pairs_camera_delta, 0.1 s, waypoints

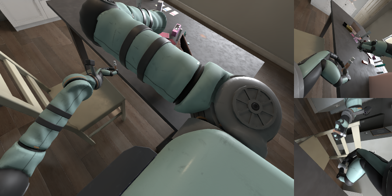R -123 -234 597, -45 10 89, -81 36 -46, 1, tips 14 29 90, 16 47 91, 6 38 53. L -132 -123 555, 83 -25 50, 56 37 -74, 1, tips 17 -28 90, 17 -46 92, 6 -38 52. Camera 541, 13 -51 -85

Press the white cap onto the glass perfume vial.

R: position x=-23 y=+33 z=-71 rotation rx=-9.7 ry=-5.5 rz=-8.3 grip=-1 thumb thumb_x=+4 thumb_y=+20 thumb_z=-13 index index_x=+3 index_y=-18 index_z=-14 middle middle_x=+0 middle_y=+0 middle_z=+1 | L: position x=+0 y=+0 z=+0 rotation rx=-0.2 ry=+0.0 rz=-0.1 grip=-1 thumb thumb_x=+1 thumb_y=-9 thumb_z=-4 index index_x=+1 index_y=+9 index_z=-6 middle middle_x=+0 middle_y=+0 middle_z=+0
